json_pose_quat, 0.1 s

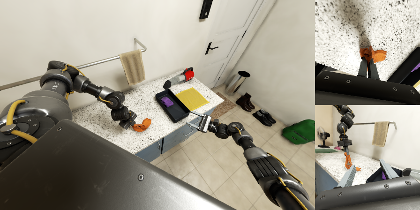R 539 -10 439, 0 100 9, 93 -3 38, 70. L 366 337 372, 26 -1 -97, 95 -18 25, 5. Base. Head 25 52. Camera 118 32 1039, 56 26 -79, 42 -91 0
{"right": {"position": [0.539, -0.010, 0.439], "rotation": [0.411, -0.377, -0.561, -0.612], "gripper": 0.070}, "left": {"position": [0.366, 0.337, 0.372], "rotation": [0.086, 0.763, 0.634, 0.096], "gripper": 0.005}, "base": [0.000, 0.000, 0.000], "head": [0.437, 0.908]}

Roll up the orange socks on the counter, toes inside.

{"left": {"position": [0.349, 0.340, 0.356], "rotation": [0.104, 0.746, 0.649, 0.105], "gripper": 0.003}, "head": [0.435, 0.908]}
